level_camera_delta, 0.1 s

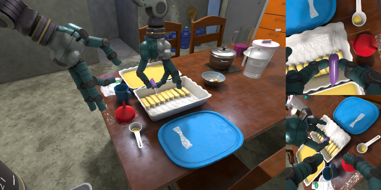R -133 290 558, 67 68 29, -22 55 -81, 55, tips 0 -43 232, 37 164 207, 0 40 235, -37 163 208. L 46 440 682, -2 99 -13, -99 -4 -13, 22, tips 0 27 231, 37 -125 231, 0 -22 233, -37 -125 232. Camera 619, -2 60 80, 100 3 0

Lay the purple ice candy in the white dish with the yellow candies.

R500500500500500500499t500500500i500500500m500500500r500502498 L508531521512519490485t500484494i500500500m500523491
